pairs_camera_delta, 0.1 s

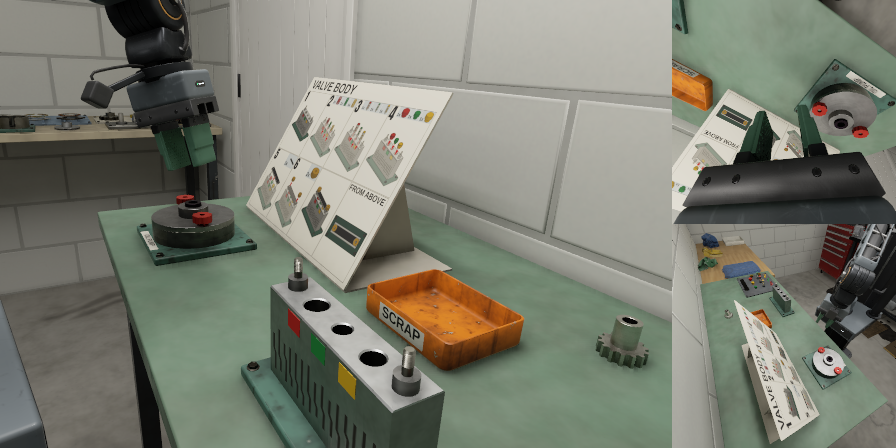R -195 -89 629, 20 94 27, -90 7 42, 33. Camera 297, 4 -94 -33

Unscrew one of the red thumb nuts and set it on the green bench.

position x=-11 y=+1 z=+33 rotation rx=+4.5 ry=+18.3 rz=+12.0
